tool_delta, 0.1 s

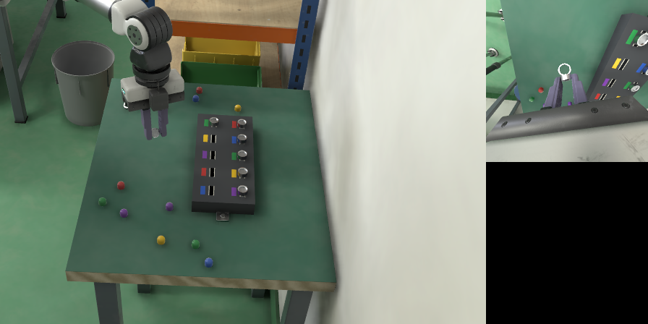R -107 827 940, 4 100 -9, 91 0 41, 19. Camera 1701, 6 69 72, 100 -8 0

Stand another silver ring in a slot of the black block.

R497533499492478466499
